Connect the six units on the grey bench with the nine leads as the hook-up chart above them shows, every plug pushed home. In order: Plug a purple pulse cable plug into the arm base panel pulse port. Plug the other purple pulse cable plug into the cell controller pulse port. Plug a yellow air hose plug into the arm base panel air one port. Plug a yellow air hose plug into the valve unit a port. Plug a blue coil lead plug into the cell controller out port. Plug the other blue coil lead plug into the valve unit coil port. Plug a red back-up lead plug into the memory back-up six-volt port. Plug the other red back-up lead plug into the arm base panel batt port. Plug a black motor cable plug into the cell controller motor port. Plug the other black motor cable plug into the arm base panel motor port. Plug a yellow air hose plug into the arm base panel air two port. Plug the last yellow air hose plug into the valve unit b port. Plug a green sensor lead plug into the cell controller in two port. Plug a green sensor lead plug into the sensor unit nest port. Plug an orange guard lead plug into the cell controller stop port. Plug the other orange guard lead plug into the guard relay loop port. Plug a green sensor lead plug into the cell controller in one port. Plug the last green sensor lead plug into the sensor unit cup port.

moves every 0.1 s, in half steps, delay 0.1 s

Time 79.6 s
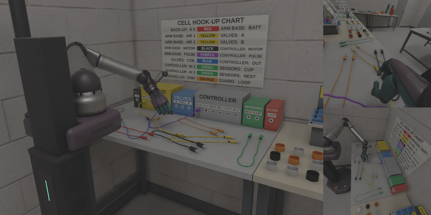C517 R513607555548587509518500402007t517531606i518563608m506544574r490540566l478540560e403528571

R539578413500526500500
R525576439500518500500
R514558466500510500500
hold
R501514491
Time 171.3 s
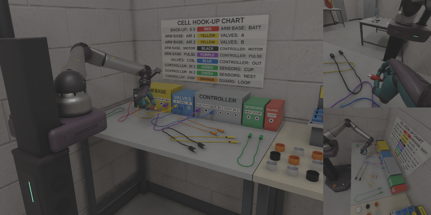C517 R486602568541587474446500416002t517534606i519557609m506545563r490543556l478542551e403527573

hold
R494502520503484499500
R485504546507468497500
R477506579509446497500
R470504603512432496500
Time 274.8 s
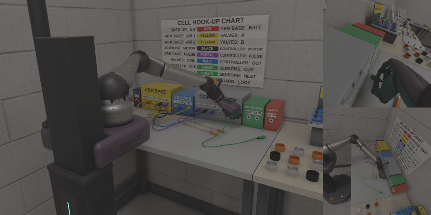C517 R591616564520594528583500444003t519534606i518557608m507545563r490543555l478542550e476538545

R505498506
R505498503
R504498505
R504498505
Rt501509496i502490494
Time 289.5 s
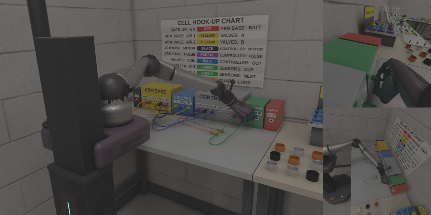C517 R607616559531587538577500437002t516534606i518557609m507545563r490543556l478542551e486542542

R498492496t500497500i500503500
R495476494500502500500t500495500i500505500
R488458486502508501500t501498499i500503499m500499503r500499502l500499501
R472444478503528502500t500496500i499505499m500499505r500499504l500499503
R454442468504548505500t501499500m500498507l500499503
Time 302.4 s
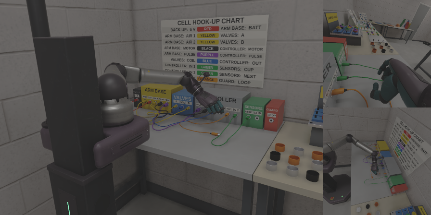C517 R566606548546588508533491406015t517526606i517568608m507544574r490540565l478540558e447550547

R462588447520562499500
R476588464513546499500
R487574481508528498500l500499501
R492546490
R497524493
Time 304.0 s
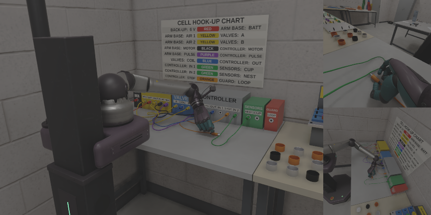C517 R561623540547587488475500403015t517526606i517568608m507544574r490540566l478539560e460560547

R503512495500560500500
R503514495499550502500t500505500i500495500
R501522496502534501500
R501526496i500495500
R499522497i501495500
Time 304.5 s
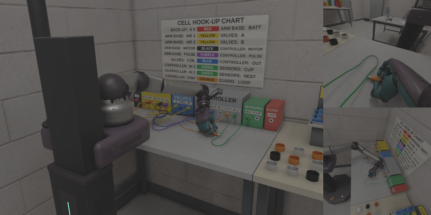C517 R562627539541587474446500416008t517530606i518564608m507544574r490540566l478539560e475561545

Ri500495500
Rt501501500i501495500
R501502498t500503500i500495500
Rt500504500i501495500
Rt500501500i500498499
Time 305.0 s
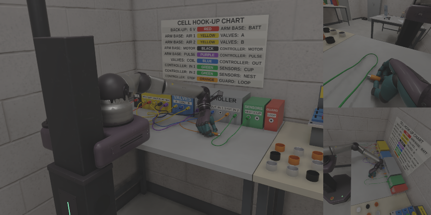C517 R561628539541587474446500416004t517532607i518558609m507544574r490540566l478539560e475561545

Rt500504498i501495497m500500498r500500498l501501498
Rt501508496i502492495m500500497r500500497
Rt501509496i502491495m500500497l501500497
Rm500500497r500500497l501500497
Rm500500497r500500497
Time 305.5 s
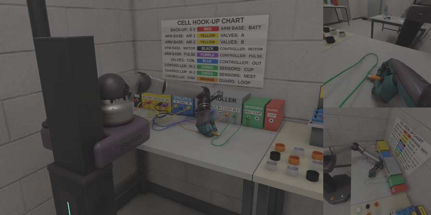C517 R562628539541588474446500416002t518534606i519557608m507544571r490540563l479539557e475561545

Rm500500497l500500498
R499488497t501512494i502487493m500500497r500500497l500500498e502504501
R501464498500498500500t502518490i503482489m500500497l500500498
R508438496500488500500t502519489i503482488m500500497r500501497l500501498
R519414494500472500500i504481488m500500497l500501498
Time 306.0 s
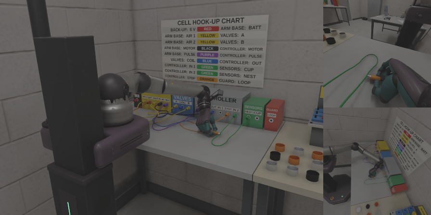C517 R562625539541588475447500415002t517534606i519557608m507544566r490540559l479540553e474560545

R537400489500452500500t502515492i503485491m500500497r500501498l500501498
R555396484499436502500t502511495i502489494m500500497r500501498l500501498e452452510
R577406480499424502500t501510495m500501498e461456507
R596426477499418502500t502512494i502488493r499501499l500501499e479462502
R615450475500416500500t502514492i500486491r499502499e503466499
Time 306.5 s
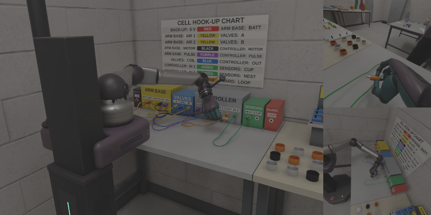C517 R573607538547588493485500401002t517534607i522557609m507545562r490542556l478541551e466551547

R628472474500414500500t503516491i500484490
R636486473500416500500t503518489i501483488
R641496472500416500500t503519488i503481487
R643504473500416500500
R640514473501416498500
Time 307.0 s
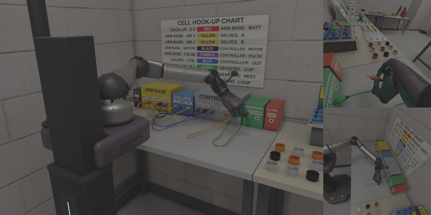C517 R599604534541589519541501409002t518534606i518556608m507545562r490543555l478542550e478541545

R632532475501416498500
R619554480501420498500
R598560492501434496500
R573554507501454496500
R547536516502474497500
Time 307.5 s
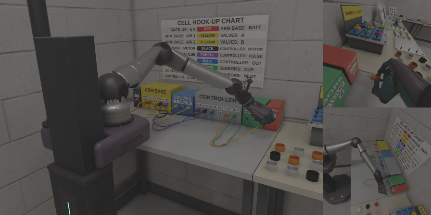C517 R621613532527590536580500440002t518534606i518556608m507545562r490543555l478542550e505527531

R524520514
hold
hold
R500500500501500498500
hold
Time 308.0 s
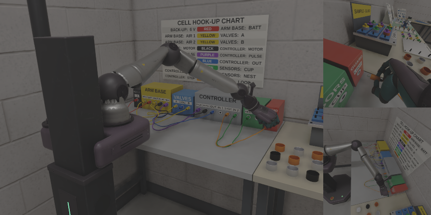C517 R624616534525589538583500444002t518534606i518556608m507545562r490543555l478542550e509528528

hold
hold
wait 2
R506500509499500502500
R513500519495502504500
R518500527
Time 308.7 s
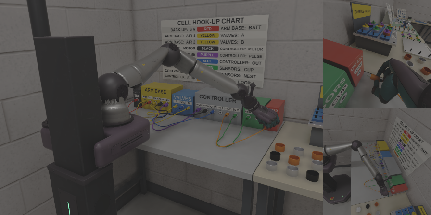C517 R625616535525589537582500443002t518534606i518556608m507545562r490543555l478542550e509530529

R518500527495502504500
R514500522496502502500
R510500514
R505500511
R504498508
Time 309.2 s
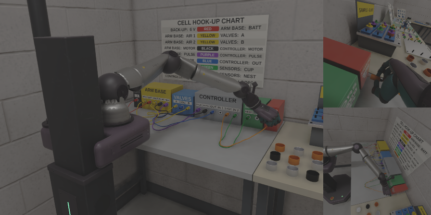C517 R628617540524591534582500442002t518534606i518556608m507545562r490543555l478542550e509537530

R503498507
R503498507
R503498507
R503498507
hold
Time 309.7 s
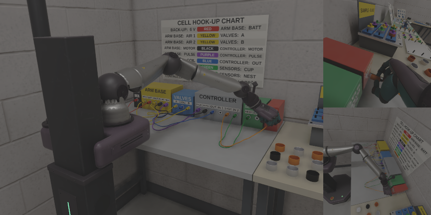C517 R628617541524591534582500442002t518534606i518557608m507545562r490543555l478542550e509539530

hold
hold
R501498506500502500500t503520488i505480486
R503496509500504500500t503522486i505479484
R504496512
R504498515500504500500
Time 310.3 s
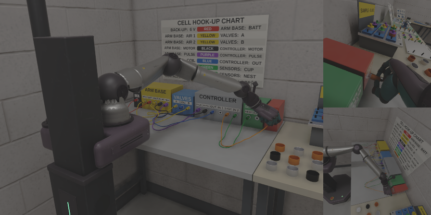C517 R629617541525591534581500441001t517534606i518557608m507545562r490543555l478542550e509540530

R504498515500504500500
R505496518
R504496519
R504496522
R504498522501500498500
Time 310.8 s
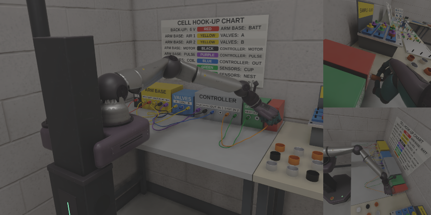C517 R629617542525591533579500439001t515535606i518557608m507545562r490543555l478542550e510543530

R504500522
R504502515
R505500513
R505498513
R505496511
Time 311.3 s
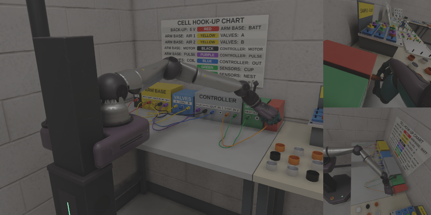C517 R630617543526591533579500438001t515535606i518557608m507545562r490543555l478542550e510544530

R503496507509494494500
R500498500515490489500e498472499
R499500497515490489500
R498498499
hold
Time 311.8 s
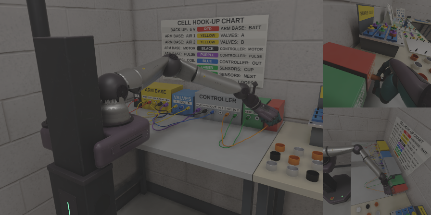C517 R630617543529587540581500442001t516535606i518557608m507545562r490543555l478542550e510539530

hold
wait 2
Rt502512494i503488494
R498496499t499500500i500499500
Rt500498500i500502500
R497494498t500496500i500504500
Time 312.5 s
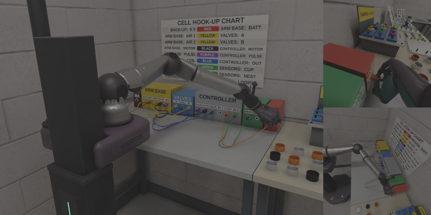C517 R630616543529587541582500442003t516533607i518558609m507545562r490543555l478542550e509539530

R492476497500498500500t500490499i499511499m500499503r500499502l500499501
R481458496500492500500t498477503i497525500m500499506r501496504l501498505
R453448501500478500500t497480510i497522508m500500507r500499505l500499504
R423454510500462500500t497486510i498513508m500500506r500499503l501498504
R401464516500452500500t499495506i500506507m500500506r500500506l500499504
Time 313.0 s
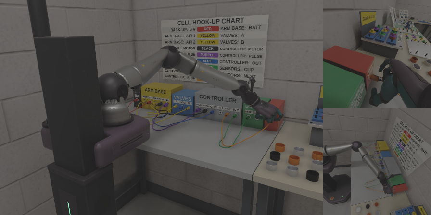C517 R624610543525587543586500450039t514510615i515583615m507544569r490541560l478540555e508525527

R394470523500446500500t499498502i500502503l501499504
R392472529500444500500m500499503l501500503
R391470534500442500500t502500500r500500502
R390470536500442500500t502500500l500500501
R384474537500438500500
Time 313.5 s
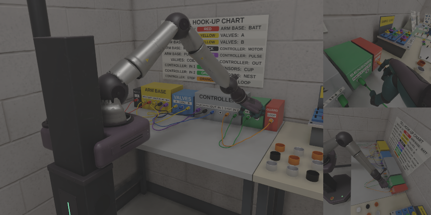C517 R603606548508587549599500484041t515509617i515586618m507543574r490540566l479539559e518497497

R376480538500434500500
R367486537502430501500
R363490539503430499500
R362492538503428499500
R359496538502428501500
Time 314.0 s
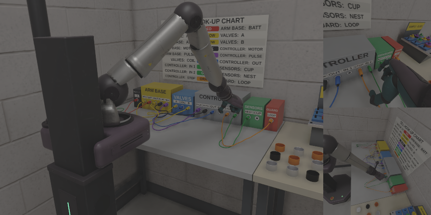C517 R576603556486587547596499529041t515509617i515586618m507543574r490540566l479539559e525494472

R360498537502428501500
R359502538501428503500
R359502538501430503500
R359502538501430503500
R357502537501430503500
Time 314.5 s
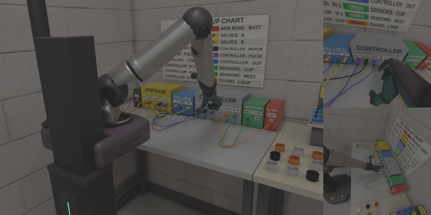C517 R548603564466587535571500570041t515509617i515586618m507543574r490540566l479539559e530500461

R359502538501430503500e523538509
R358502540499428502500e519534525
R357500542500428500500e516532540
R355500540500428500500
R355498540500430500500
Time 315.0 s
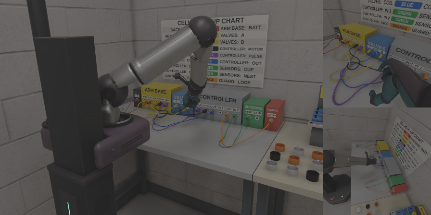C517 R520603571454587515530500595041t515509617i515586618m507543574r490540566l479539559e534507465

R355500540500430500500
R354498542500430500500
R354500542502430501500
R354498542502430501500
R355498540500430500500
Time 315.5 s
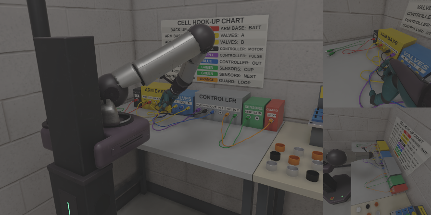C517 R491603579452587492483500598041t515509617i515586618m507543574r490540566l479539559e534513482

R355498540500430500500
R352498541500430500500
R352498541500430500500
R351500540500430500500
R352502538500430500500
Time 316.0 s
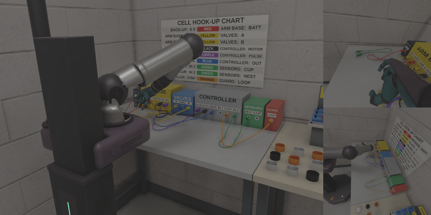C517 R463603586462587470439500579041t515509617i515586618m507543574r490540566l479539559e526521506

R352508538502430501500
R353516536502430501500
R353526536500430500500
R354532535500430500500
R358538535501432498500
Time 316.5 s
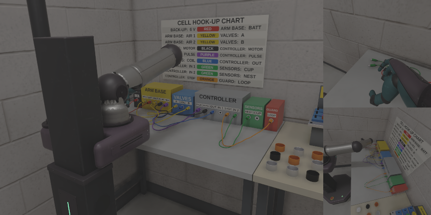C517 R435607594480587455409500542041t515509617i515586618m507543574r490540566l479539559e505533532

R362542533502434501500
R390546526503446499500
R424552515500464500500
R461542504500480500500
hold
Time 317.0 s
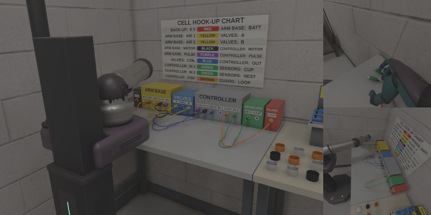C517 R415616599496587451400500509041t515509617i515586618m507543574r490540566l479539559e476548545

R495510497
R499502497
hold
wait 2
R505512496501502498500
R509526497501504498500
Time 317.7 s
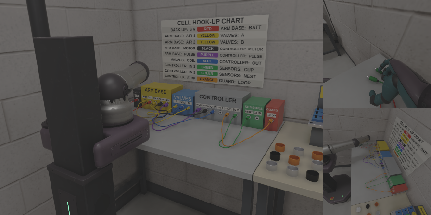C517 R414617599496587451400500507041t515509617i515586618m507543574r490540566l479539559e475549546

R511536495
R507536497
R499532497
R491526499
R478516500
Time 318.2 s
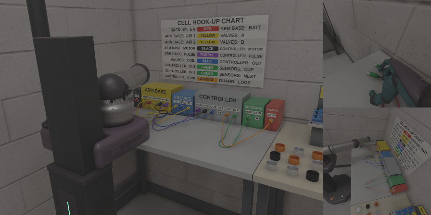C517 R415624599496587452400500509041t515509617i515586618m507543574r490540566l479539559e474553546

R468504500
R474486499
R487472498e497494501
R497470498
hold
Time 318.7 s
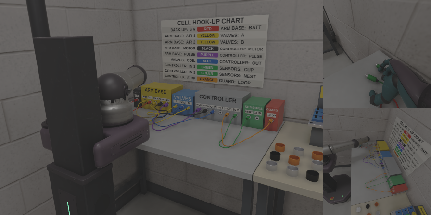C517 R411624599496587452400501509041t515509617i515585618m507543574r490540566l479539559e472553546

hold
R499496497
hold
hold
R501474496t501509492i501488490
R501456496t501512490
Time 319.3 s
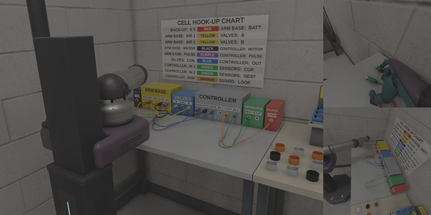C517 R411622599496587452400500509040t515509617i515585618m507543574r490540566l479539559e473552546

R507456493i501490492
R512480489t501507496i501493498
R512512489t501503498
R508534491i501495499
R503534495t500501500
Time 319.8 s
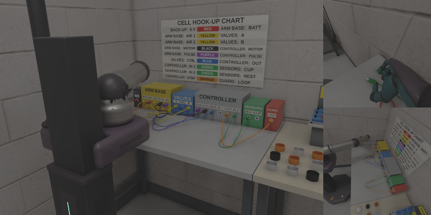C517 R413618598496587452400500509019t517522606i517569608m507543574r490540566l479539559e476549546

R501522496t500502500i500498500
Rt500504500
Rt500501500i500499500
Rt501506498i501494497m500500498r500500498l500500499
Rt500501499i500498499m499500500r499500500l501500500
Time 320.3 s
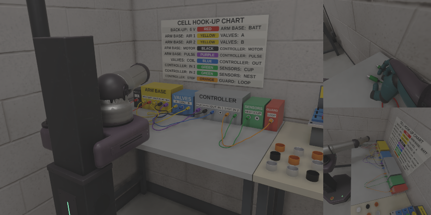C517 R413622598496587452400500509015t517525606i517566608m507543574r490540566l479539559e475551546

Rt501505498i501496498m500500498r500500498l500500498
Rt500499501i499504502m500500502r500500501l500500501
hold
hold
R496510495500510500500i500501500r500500501
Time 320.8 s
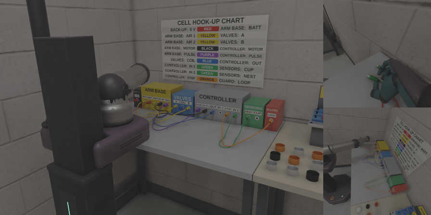C517 R413622598496587452400500509013t517527606i517567608m507543574r490540566l478539560e475551546

R490524493500516500500t501504501i501495500
R490534493500516500500
R493536495t500504500i500495500
R496526495t500503500i501495500
R499514497502502501500i501495500
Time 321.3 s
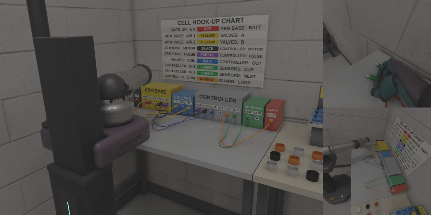C517 R411628597492587452401501517005t518532607i518561608m507543575r490540566l478539560e477553545

Rt500502500i501495500
Rt500499500i500499500
Rt500501498i500498498m500500499r500500499l501500499
R501502498t500504497i500495497m500500497r500500497l501500497
Rt501507496i501493496
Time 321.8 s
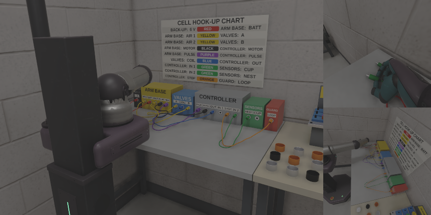C517 R411628597492588452401500517003t518533606i518558607m507543573r490540565l479539559e478553545

Ri501494497m500500497r500500497
Rt500507497i501492496m500500497r500500497l501500497
Rm500500497
Rm500500497r500500497
Rm500500497r500500497l500500498
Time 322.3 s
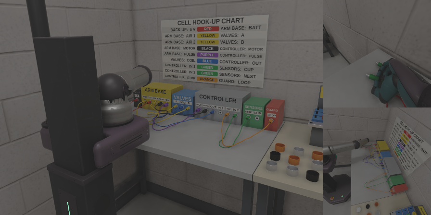C517 R411628597492588452401500517002t518534606i518558608m507543569r490540561l479539555e478553545

R501486496t501511494i503487493m500500497
R502462494500502500500t501517490i504482489m500500497r500501498l500501498
R514438483500512500500t501518490m500500497
R534424465500530500500i504481488m500501498r499501498
R557420442498546499500t501519489m500501498r499501498l500501499e641398437
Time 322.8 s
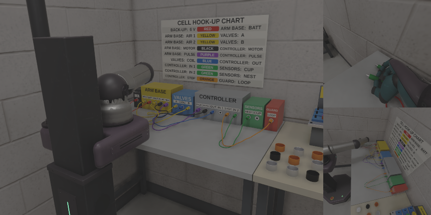C517 R412621596490588453402500522002t518534606i518558608m507544564r490541558l479540552e484546543

R573420427498560499500t502519489i504481487m500501499e658384410
R583422416499568497500e651380391
R588428412499572497500t502515492i503485490m500501499r500501499l500501499e633378376
R591438407498572499500t502511494i502488492e611380365
R597448406498572499500t502513493i503486491r500502499
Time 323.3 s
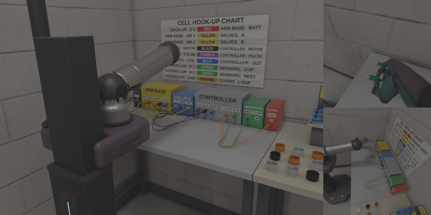C517 R428607582472588462422502562002t517534606i518557609m507545563r490542556l478542551e513523523

R602460405498572499500t502515492i503485489
R606470408498572499500t503517491i504483488
R609478410496572499500t503518489i504482486
R610484411496572499500
R612488412496572499500
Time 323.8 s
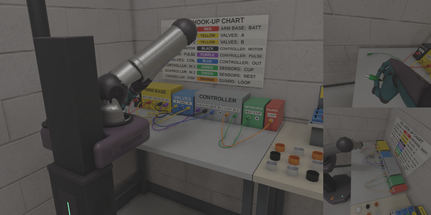C517 R448600565457588479461503592002t517534606i519557609m507545562r490543556l478542551e524502494

R612492412498570499500t503518490i504481486
R612492412498570499500
R611492414498570499500
R613492418496572499500
R616494425496572499500
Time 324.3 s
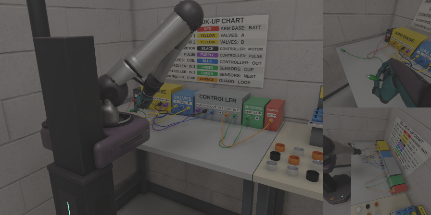C517 R470599549452588500509504600002t517534606i518557609m507545562r490543556l478542551e523491466

R621498435496572499500
R623500446497572501500
R626502459497574501500
R630502471497574501500
R632504482497572501500
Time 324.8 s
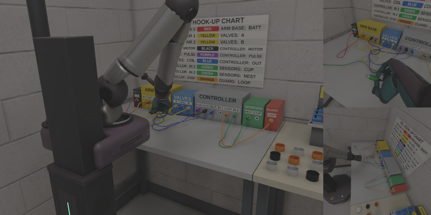C517 R495599540457588522556507583002t517534606i518557609m507545562r490543556l478542551e516485450

R633504488497572501500
R632504492497570501500
R632506496497572501500
R630508503497572501500
R628512511497574501500
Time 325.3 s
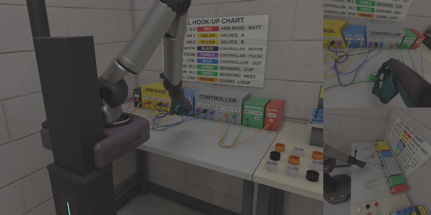C517 R522600539471588538588509547002t517534606i518557609m507545562r490543556l478542551e512481456

R624516525497576501500e492498602
R618520541497576501500
R609526557497576501500
R602532571499574502500
R595536581499574502500e511550632
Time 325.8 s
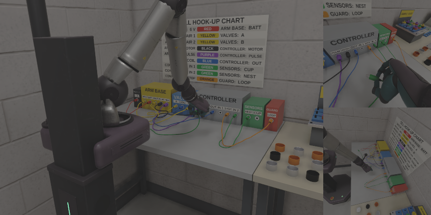C517 R546604548492588547599511497002t517534606i518557609m507545562r490543556l478542551e511482477

R590538587499572502500e519564623
R586540589499570502500e527578611
R582540589499568502500e531590602
R572542582499558502500
R555538568499540502500
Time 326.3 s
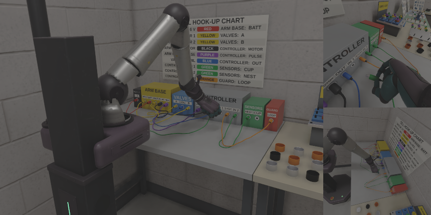C517 R565612565513588546587512453002t517534606i518557609m507545562r490543556l478542551e516497498

R537530548499522502500
R521516526500510500500
Rt504516492i504482487
Rt503511495i503486490
Rt502507498i502490493m500500499
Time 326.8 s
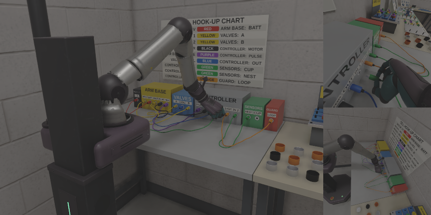C517 R570616571517588544582512444002t517534606i519557609m507545562r490543556l478542551e518504504

R498500499t502507497
hold
Rm500500501
hold
hold
R507498507496502502500
